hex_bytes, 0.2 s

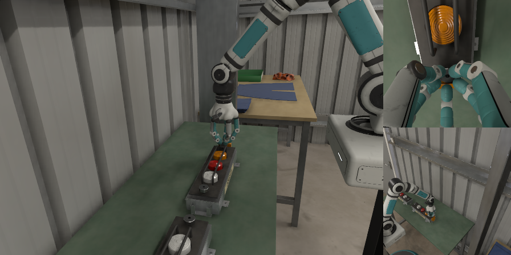R 105 402 916, 0 100 0, -25 0 97, 19, tips 0 -17 147, 17 -5 146, 10 14 146, -11 14 147, -16 -6 146. Base. Camera 490, -2 35 94, 100 4 0

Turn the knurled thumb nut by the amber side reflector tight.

8008008007FF7FD320E20800800800800800800800800800800800800800800800800800800
